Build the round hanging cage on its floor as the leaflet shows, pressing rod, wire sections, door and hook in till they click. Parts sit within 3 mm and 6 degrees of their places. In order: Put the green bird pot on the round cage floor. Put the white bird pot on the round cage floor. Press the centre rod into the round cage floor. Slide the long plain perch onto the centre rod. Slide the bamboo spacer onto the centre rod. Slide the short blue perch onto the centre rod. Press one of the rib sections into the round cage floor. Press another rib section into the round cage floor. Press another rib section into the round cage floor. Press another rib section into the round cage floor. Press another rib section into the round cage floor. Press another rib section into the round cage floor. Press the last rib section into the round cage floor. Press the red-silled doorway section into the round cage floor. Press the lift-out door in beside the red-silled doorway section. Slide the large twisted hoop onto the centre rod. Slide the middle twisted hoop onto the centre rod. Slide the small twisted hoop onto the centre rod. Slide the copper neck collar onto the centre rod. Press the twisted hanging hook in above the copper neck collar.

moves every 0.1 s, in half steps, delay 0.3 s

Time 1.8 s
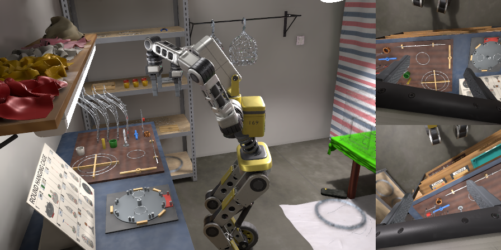C523 R480627669500600500492500400110e517586729 L459605604500600500492500400110e509573557

hold
R500496500 L500496500
R500486500e500486500 L500486500e500486500
R500472500e500470500 L500474500e500470500
R500460500e500460500 L500462500e500460500
R500452500e499458498 L500452500e499458503
R500448500e501456497 L500448500e498458504
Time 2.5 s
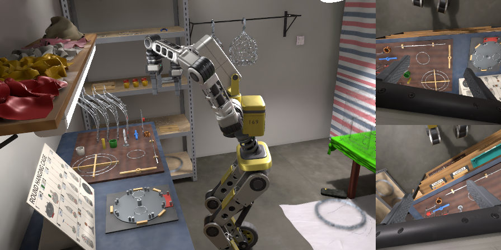C523 R480625669500600500492500400110e517585729 L459603604500600500492500400110e509572557

R500456500e500458500 L500454500e498460501
R500460500e500460500 L500460500e500460500
R500462500e500460500 L500460500e500460500
R500460500e500460500 L500460500e500460500
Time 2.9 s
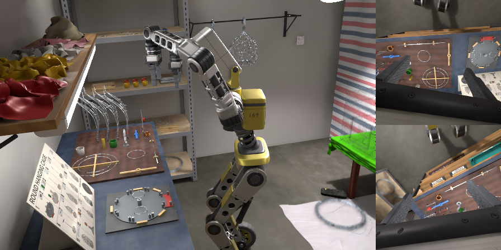C523 R480614669500600500492500400110e517576729 L459592604500600500492500400110e509563558

R500460500e500460500 L500460500e500460500
R500462500e500460500 L500462500e500460500
R500460500e500460500 L500460500e500460500
R500460500e500460500 L500462500e500460500
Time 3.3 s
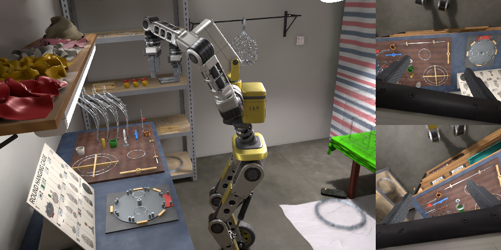C523 R480606669500600500492500400110e517567729 L459583604500600500492500400110e509554558

R500462500e500460500 L500462500e502460499
R500464500e498460501 L500464500e501460497
R500470500e499462503 L500468500e500460496
R500482500e499472503 L500480500e500470496
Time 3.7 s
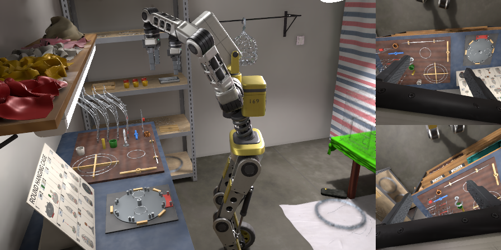C523 R480597669500600500492500400110e517558729 L459575604500600500492500400110e509545558

hold
hold
hold
hold
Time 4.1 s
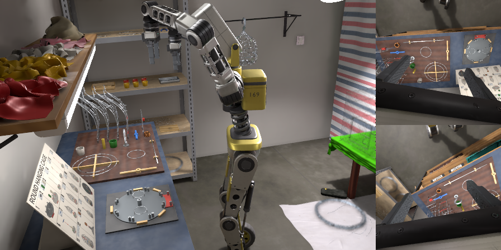C523 R480592669500600500492500400110e517550729 L459569604500600500492500400110e509537557

hold
L500500500 B500500501
B501500505
B501500511
B502500519
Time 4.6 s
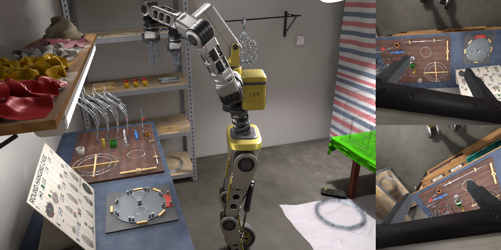C523 R480592669500600500492500400110e517550729 L459569604500600500492500400110e509537557

B503500526
B503500532
R499500498 L499500498 B504500538
B505500544
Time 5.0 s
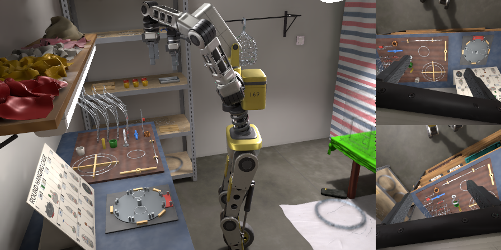C523 R478592666500600500496500400110e513550728 L460569600500600500496500400110e511537555

B505500550
B505501555
L502500499 B506501560
B507500565
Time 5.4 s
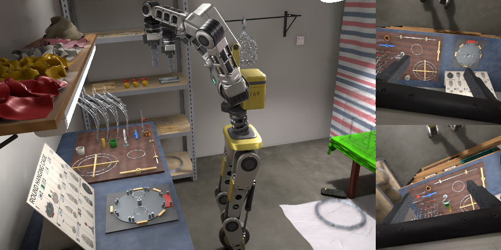C523 R472592656500600500508500400110e500550723 L462569588500600500508500400110e518537551

R499500498 B507500570
B508500573
B508501576
B508501579
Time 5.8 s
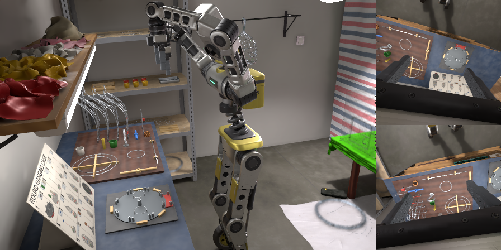C523 R466592639500600500527500404110e482550711 L469569571500600500527500404110e530537545

B508501581
L502498499 B509500582
B509500583
B509501584
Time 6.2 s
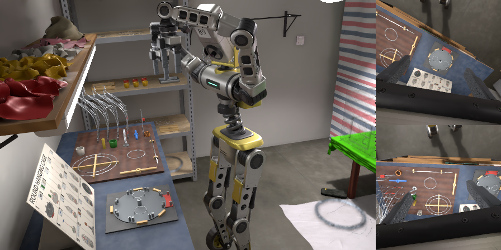C523 R463592618500600500549500413110e462550691 L482569552500600500549500413110e547537541

B509501585
B508501584
B508501582
B508501580
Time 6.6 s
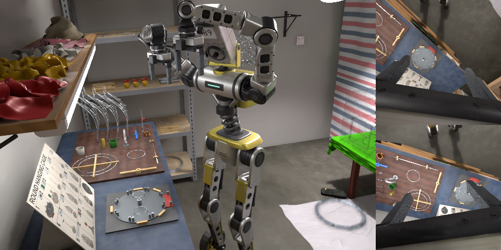C523 R465592594500600500569500428110e446550665 L500569536500600500569500428110e566537541

B508500578
B508500575
B508500572
B507501568
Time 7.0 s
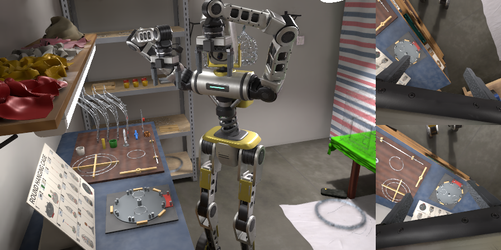C523 R474592573500600500585500447110e437550637 L522569524500600500585500447110e584537546

B507501563
B506500559
L498500501 B505500554
B505500548
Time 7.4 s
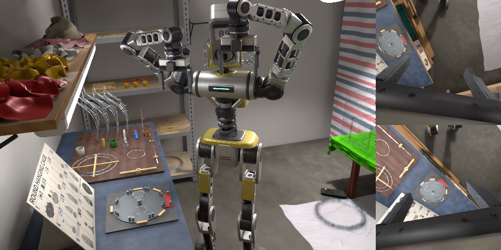C523 R484592556500600500594500466110e435550610 L542569519500600500594500466110e599537554

B505500542
B504500536
R498500501 B503500530
L498500501 B502500523
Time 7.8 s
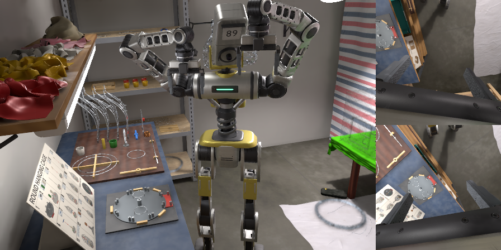C523 R495592546500600500598500482110e437550590 L557569518500600500598500482110e608537562

B502500517
B501500510
L499500498 B499500505
B494500509
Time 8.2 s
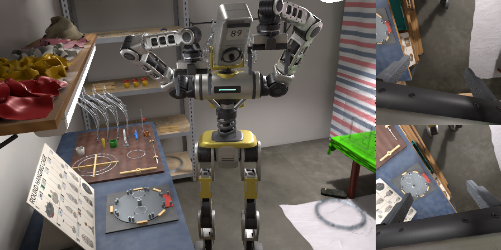C523 R500592541500600500600500490110e440550579 L565569519500600500600500490110e612537568

B485500522
B476500537
L504498507 B468499549
R502498503 L503498505 B461498559
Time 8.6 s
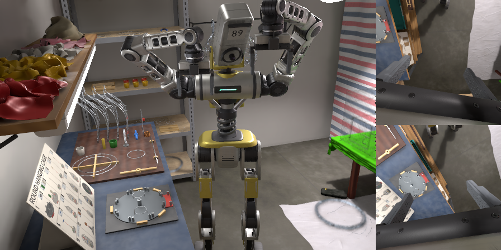C523 R503592541500600500600500493110e441550577 L567569520500600500600500493110e614537570

B456497567
B453497572
R501500502 L501500502 B452497574
B453497573
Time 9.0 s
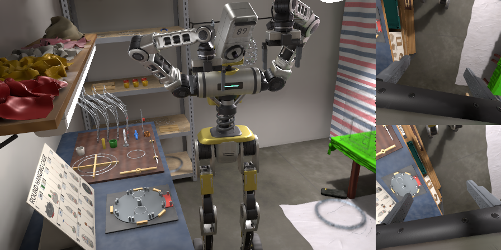C523 R515592551500600500600500509110e448550577 L583569541500600500600500509110e620537594

B456497569
B460497561
B466498552
B474499541
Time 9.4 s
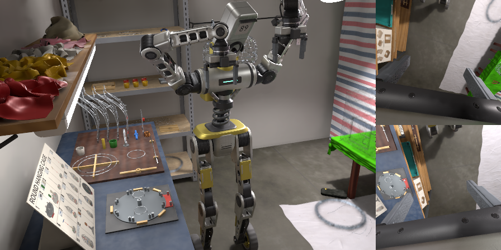C523 R530592568500600500595500531110e459550578 L598569574500600500595500531110e623537633

B483499527
R500500496 L500500496 B492500513
R497500495 L499500494
hold
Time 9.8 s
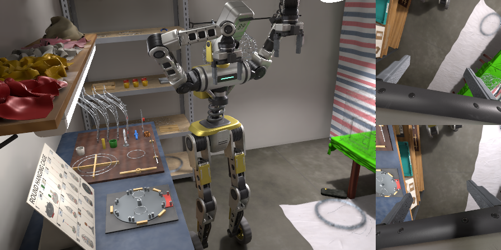C523 R537591581500600500590500544110e466550581 L604569597500600500590500544110e619537661

L501502497
L498500501
hold
hold
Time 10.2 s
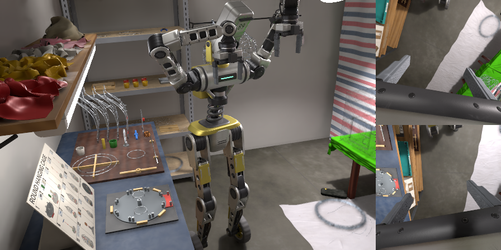C523 R538592582500600500589500545110e467550581 L604569597500600500589500545110e618537665

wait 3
R504502500501500497500
R509502499501500495500
R512504500503500494500
R513506499503502494500
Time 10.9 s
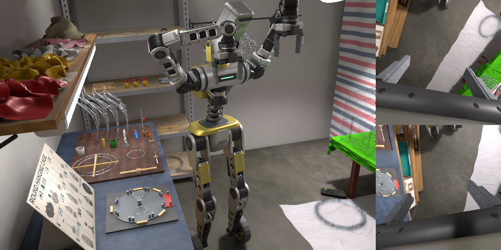C523 R538591582500600500589500545110e467550581 L604569598500600500589500545110e618537665

R518506499504502491500
R522506499505502488500
R525506499505502485500
R528506500506502483500
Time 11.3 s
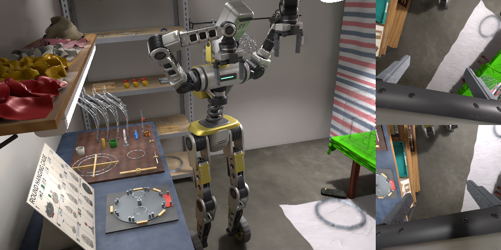C523 R540592582504600502589495545110e467551580 L604569598500600500589500545110e618537665

R532508500508502482500
R536506498507502480500e499522482
R538504499509504479500e498524480
R538502499509506476500
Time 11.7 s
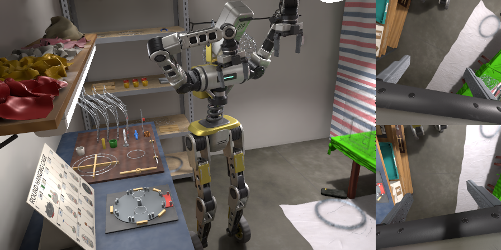C523 R546594582515599506589484543110e466553578 L604569598500600500589500545110e618537665

R541500499510506473500
R545500497512506472500
R545496495514508471500
R547492494514508469500e494534478
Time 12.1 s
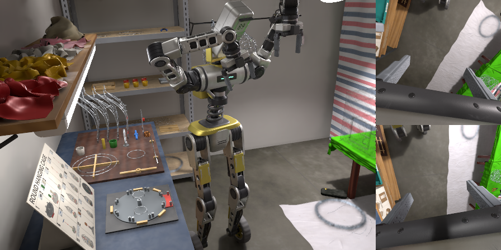C523 R554595581531594511586467539110e466558574 L604569598500600500589500545110e618537665

R546488492516510468500
R546484488518512467500
R545478486519512464500
R543474482518514462500e490542483
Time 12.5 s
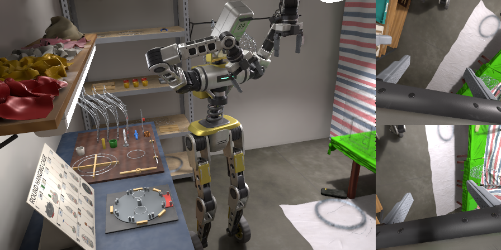C523 R564594581551584518578446530110e465564571 L604569598500600500589500545110e618537665

R540470477519514461500
R537468472521516460500
R531464466521518460500
R524460461520520459500e485542490
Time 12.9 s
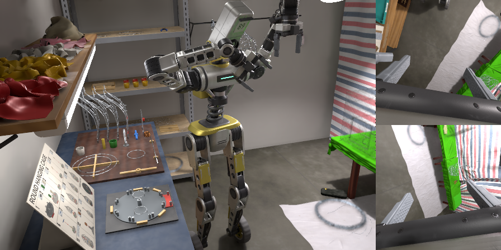C523 R574589577573565522563424514110e463571567 L604569598500600500589500545110e618537665

R517456453522520458500e485548490
R509456447523522457500e483546494
R500456440523524455500e482546497
R490454434522524453500
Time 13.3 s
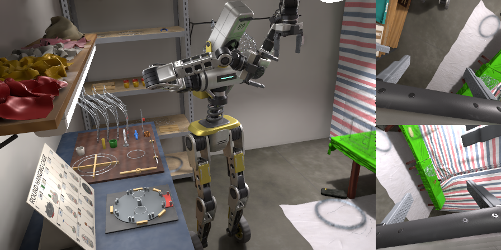C523 R581581570591536519538408494110e461580564 L604569598500600500589500545110e618537665

R480456429524526454500
R467458422523528452500
R456462419521530451500
R444468419519530452500e479542507
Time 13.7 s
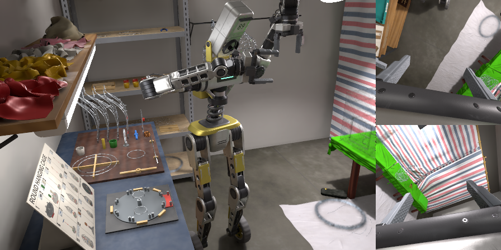C523 R581572557600501506503403474110e457590563 L604569598500600500589500545110e618537665

R435470419516530452500e479540507
R427474422513530451500e483536510
R422480429511528450500e486534508
R421484442503526450500
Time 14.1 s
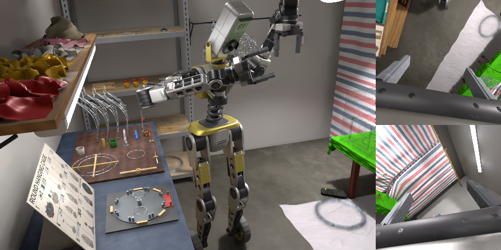C523 R571563540593467482463415463110e452599565 L604569598500600500589500545110e618537665

R425486458496522449500
R435488480488516447500
R448492507479508447500
R466498533469498451500
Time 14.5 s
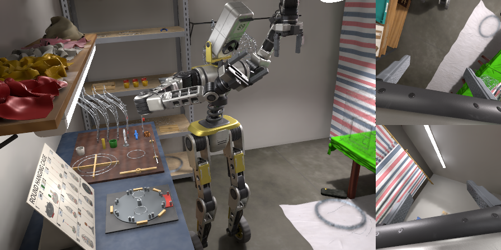C523 R555559525569439461428438469110e449607566 L604569598500600500589500545110e618538665

R481506555462488455500
R491514572460480458500
R494520586456470456500
R486520591454460448500e581544488
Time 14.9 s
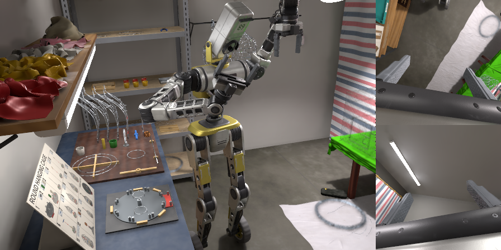C523 R543557525538413469408467481110e455616565 L604569598500600500589500545110e618538665

R471508574462454439500e597550493
R451482531480454429500e605542498
R427462477500458419500e608526500
R409462434517462417500e604514505
